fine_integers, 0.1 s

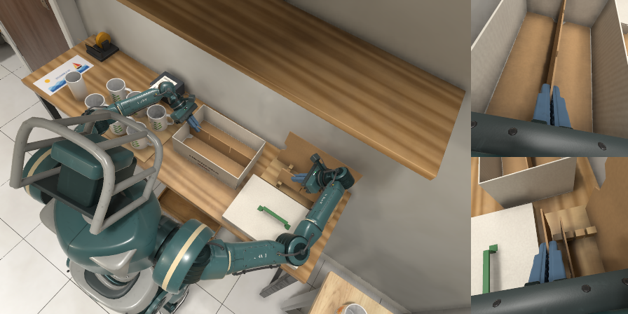R 551 -366 128, 4 63 -78, 100 -6 0, 2. L 555 94 84, -2 -73 -68, -100 4 -1, 2. Base. Camera -72 -333 1149, 48 18 -86, 51 -85 11
55121,-36556,12812,-18913,-17761,-6742,224,55455,9434,8443,16971,-17647,7525,223,0,0,0

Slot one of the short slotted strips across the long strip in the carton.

54912,-36480,18011,-18901,-17757,-6746,5,55481,9444,8453,16970,-17646,7530,0,3,1,0
